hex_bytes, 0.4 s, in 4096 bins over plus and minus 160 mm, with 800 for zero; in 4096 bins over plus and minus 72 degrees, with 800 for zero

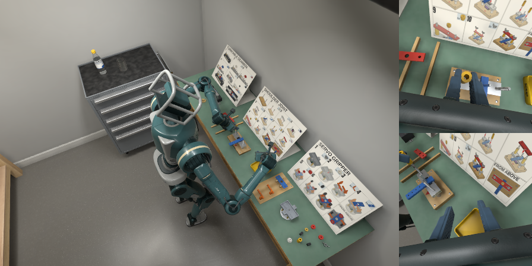R 301 1283 788, 5 70 71, 100 1 -8, 45. L 161 1291 1001, 58 77 27, 43 0 -90, 16. Base. Camera 1427, -5 80 60, 100 6 0

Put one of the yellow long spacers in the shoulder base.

8008008008008008009717F080281080A7F8808FFF800800800
